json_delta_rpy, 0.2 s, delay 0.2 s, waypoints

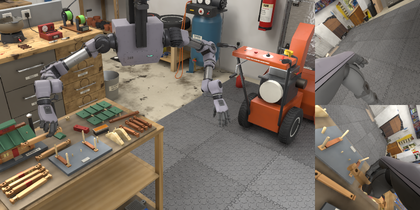R 509 -558 890, 12 -34 -93, 87 48 -7, 12, tips 15 35 123, 22 62 125, 5 61 125, -12 42 56, -28 39 51. L 303 443 669, 0 0 -100, -100 0 0, 96, tips 15 12 123, 26 -105 124, 5 -106 125, -16 -106 122, -40 -102 103. Base. Camera 1865 -368 1755, -84 22 -49, 26 97 -1

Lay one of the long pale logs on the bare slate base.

{"right": {"position": {"x": -17.6, "y": 89.1, "z": -9.7}, "rotation": {"roll": 0.8, "pitch": -0.8, "yaw": 2.0}, "grip": 0.01, "thumb": {"thumb_x": 6.3, "thumb_y": 34.4, "thumb_z": -17.5}, "index": {"index_x": -2.0, "index_y": -20.0, "index_z": -8.0}, "middle": {"middle_x": 0.0, "middle_y": -18.9, "middle_z": -9.4}, "ring": {"ring_x": 0.0, "ring_y": 1.0, "ring_z": -1.0}, "little": {"little_x": 0.2, "little_y": 0.1, "little_z": -0.1}}, "left": {"position": {"x": 0.4, "y": -0.3, "z": -0.5}, "rotation": {"roll": 0.0, "pitch": -0.1, "yaw": 0.0}}, "base": {"forward": 0.0, "left": 0.1, "turn_left": 0.0}}
